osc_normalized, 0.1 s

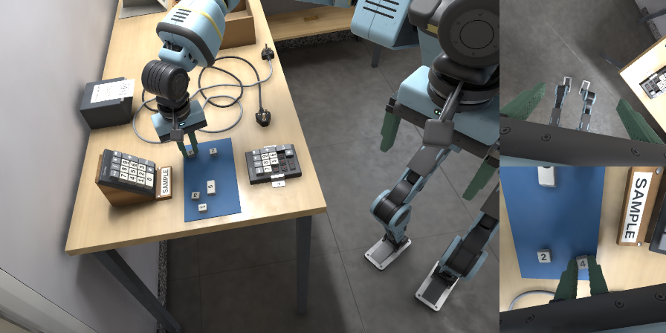R 541 -477 25, 0 0 -100, 94 -33 0, 16. L 432 13 270, 0 0 -100, 0 -100 0, 110. Base. Camera 787 105 663, -37 -52 -77, -73 68 -10

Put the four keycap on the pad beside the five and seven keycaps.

[-0.005, 0.002, 0.014, 0.000, 0.000, 0.000, 0.99, 0.000, 0.000, 0.000, 0.000, 0.000, 0.000, -1.00, 0.000, 0.000, 0.000]
